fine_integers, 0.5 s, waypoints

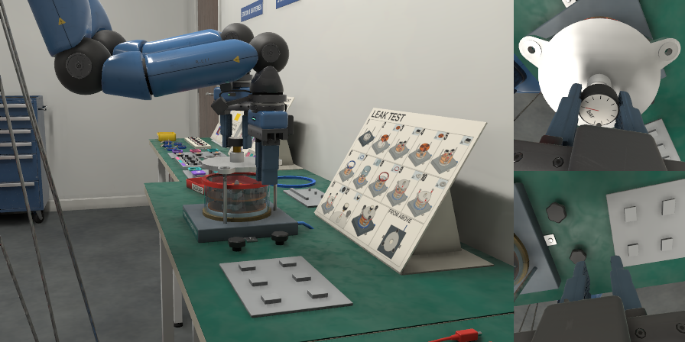R 496 -299 157, 0 0 -100, -4 -100 0, 27. L 504 -74 193, 0 0 -100, 74 -67 0, 40. Base. Camera 174 -1214 342, 31 93 -18, 95 -31 1
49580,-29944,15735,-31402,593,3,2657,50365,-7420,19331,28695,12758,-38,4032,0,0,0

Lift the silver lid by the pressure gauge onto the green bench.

49481,-29928,15785,-31404,594,-18,2657,50379,-7459,21568,28690,12757,-23,3050,7,17,1
